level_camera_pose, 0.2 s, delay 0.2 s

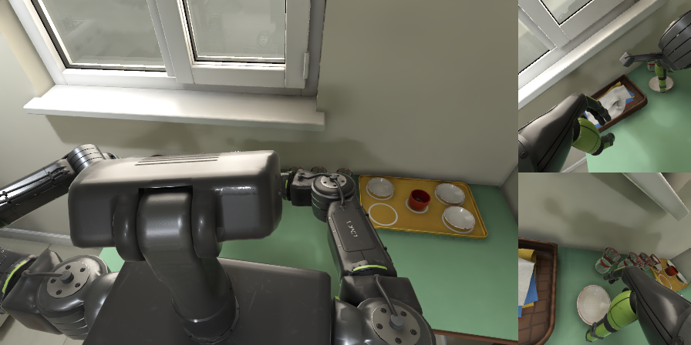R -73 767 651, -5 100 8, 75 -2 67, 96, tips 15 -9 124, 23 102 125, 6 103 125, -10 40 66, -21 39 59. L -319 639 581, 13 99 -1, -23 2 -97, 21, tips 15 -29 124, 23 -65 126, 7 -65 125, -10 -40 66, -21 -39 60. Base. Camera 819, -3 71 70, 100 5 0
R482692413495600508575498567096t500500500i500500500m500500500r500500500l500500500 L420660395513599499477502403021t500500500i500500500m500500500r500500500l500500500 B500500500

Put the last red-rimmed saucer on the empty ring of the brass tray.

R481692413495599509574498567096m500500501l500500499 L420660395512599499477502403021t500501500i500499500
